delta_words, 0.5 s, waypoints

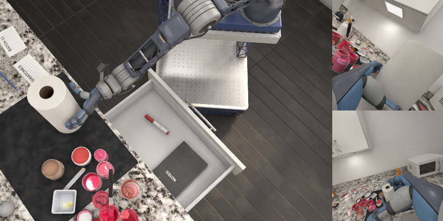R -101 576 598, 20 45 -87, -97 -1 -23, 81, tips 13 -10 103, 18 89 104, 3 90 105, -11 90 102. L -308 928 373, -100 0 -2, -2 0 100, 81, tips 13 31 89, 18 -110 90, 3 -110 91, -11 -111 87. Camera 1340, 1 93 36, 100 -2 0

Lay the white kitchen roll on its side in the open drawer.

R right 0 tipaway 0 L left 28 down 1 away 2 tipaway 0t500498503i500504503m500505504r500505504
